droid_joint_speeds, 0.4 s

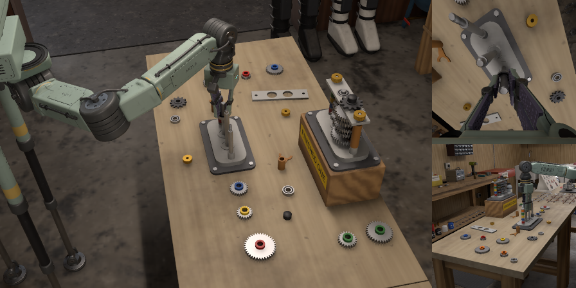R joints 60 103 -79 92 103 -100 -25, 743 -115 116, 0 0 -100, -86 51 0, 18. Torso joints 607. Base. Camera 540 -1266 1054, 11 73 -68, 98 -19 -4

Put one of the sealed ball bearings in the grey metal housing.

[0.03, -0.12, -0.14, 0.11, -0.12, 0.14, 0.03, 0.85, 0.000, 0.000, 0.000, 0.000]
